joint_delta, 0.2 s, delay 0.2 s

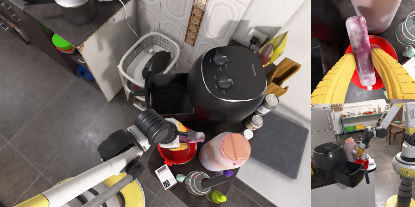R joints 57 13 145 -15 68 43, 241 -441 139, 0 -45 -89, -99 12 -6, 33. Torso joints 241. Camera 112 -307 862, 36 -7 -93, -14 -99 2

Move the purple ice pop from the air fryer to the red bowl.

R507516536494483468490
